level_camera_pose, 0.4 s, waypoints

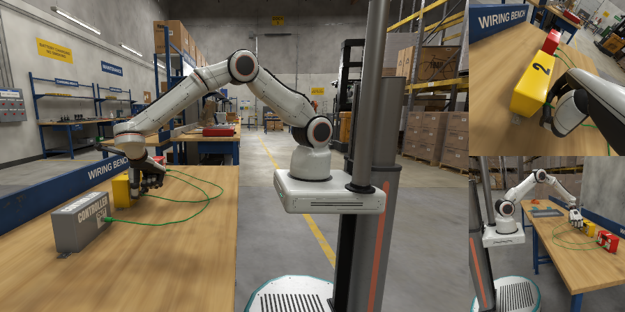R -360 333 856, -15 99 2, 13 0 99, 0, tips 23 52 153, 26 80 156, 9 64 89, -14 61 80, -31 60 72. Base. Camera 362, 0 20 98, 100 0 0
R410583464485599502513500599000t500500500i500500500m500500500r500500500l500500500 B500500500

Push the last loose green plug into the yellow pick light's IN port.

R406583464485599501512500599000t504521489i504480488l501500500
